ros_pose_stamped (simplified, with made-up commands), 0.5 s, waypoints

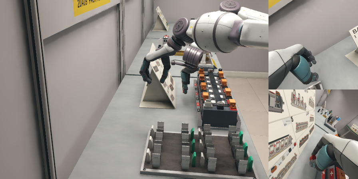R 717 -206 48, 0 1 -100, 4 -100 -1, 4, tips 20 41 153, 24 76 154, 9 54 84. L 856 161 227, 2 -5 -100, -100 0 -2, 34, tips 21 -30 153, 34 -85 155, 10 -85 155. Base. Camera 767 1446 660, 13 -93 -35, -99 -14 0
right_pose: {position: {x: 0.7169, y: -0.2055, z: 0.0481}, orientation: {x: -1.000, y: -0.019, z: -0.002, w: 0.005}}
right_gripper: {position: 0.0038}
right_thumb: {thumb_x: 0.0197, thumb_y: 0.0411, thumb_z: 0.1525}
right_index: {index_x: 0.0236, index_y: 0.0764, index_z: 0.1542}
right_middle: {middle_x: 0.0088, middle_y: 0.0543, middle_z: 0.0838}
left_pose: {position: {x: 0.8563, y: 0.1611, z: 0.2267}, orientation: {x: 0.708, y: -0.706, z: 0.025, w: 0.013}}
left_gripper: {position: 0.0344}
left_thumb: {thumb_x: 0.0214, thumb_y: -0.0304, thumb_z: 0.1533}
left_index: {index_x: 0.0339, index_y: -0.0854, index_z: 0.1549}
left_middle: {middle_x: 0.0095, middle_y: -0.0851, middle_z: 0.1549}
base: {forward: 0.0000, left: 0.0000, turn_left: 0.000}

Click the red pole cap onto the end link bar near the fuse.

right_pose: {position: {x: 0.6493, y: -0.1313, z: 0.1449}, orientation: {x: -0.956, y: -0.292, z: 0.001, w: 0.001}}
right_gripper: {position: 0.0000}
right_thumb: {thumb_x: 0.0247, thumb_y: 0.0641, thumb_z: 0.1455}
right_index: {index_x: 0.0270, index_y: 0.0550, index_z: 0.1465}
right_middle: {middle_x: 0.0088, middle_y: 0.0552, middle_z: 0.0794}
left_pose: {position: {x: 0.8556, y: 0.1611, z: 0.2278}, orientation: {x: 0.708, y: -0.706, z: 0.026, w: 0.013}}
left_gripper: {position: 0.0341}
left_thumb: {thumb_x: 0.0218, thumb_y: -0.0305, thumb_z: 0.1532}
left_index: {index_x: 0.0339, index_y: -0.0854, index_z: 0.1548}
base: {forward: 0.0000, left: 0.0001, turn_left: 0.000}
